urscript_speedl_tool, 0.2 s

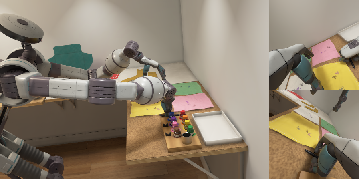R 109 756 1518, 0 100 1, 19 -1 98, 10, tips 24 37 134, 26 79 135, 9 54 93. L 51 572 1698, 0 100 0, -97 0 -23, 119, tips 22 14 152, 30 -130 154, 6 -130 154. Base. Camera 759, -4 34 94, 99 13 0

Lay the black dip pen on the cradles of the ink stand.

speedl(in_tool([0.000, -0.001, 0.008, 0.00, 0.00, 0.00]), a=5) # right
rq_move(235) # right
set_thumb([0.000, 0.000, 0.000]) # right
set_index([0.000, 0.000, 0.000]) # right
set_middle([0.000, 0.000, 0.000]) # right
speedl(in_tool([0.000, 0.000, 0.000, 0.00, 0.00, 0.00]), a=5) # left
rq_move(0) # left
set_thumb([0.000, 0.000, 0.000]) # left
set_index([0.000, 0.000, 0.000]) # left
set_middle([0.000, 0.000, 0.000]) # left
set_base([0.000, 0.000, 0.00])
